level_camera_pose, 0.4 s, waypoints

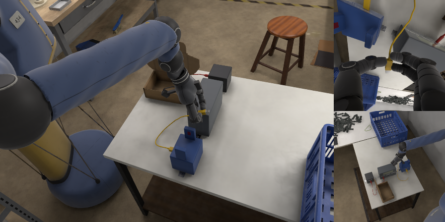R 31 725 613, 30 95 -4, 9 1 100, 7, tips 0 -17 157, 15 10 159, -15 15 160. Base. Camera 894, -9 75 66, 99 12 0
R508681403530595496509501600007t500500500i500500500m500500500 B500500500

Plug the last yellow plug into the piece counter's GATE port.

R487683412527596498518497598000t500510495i500492496m500492496
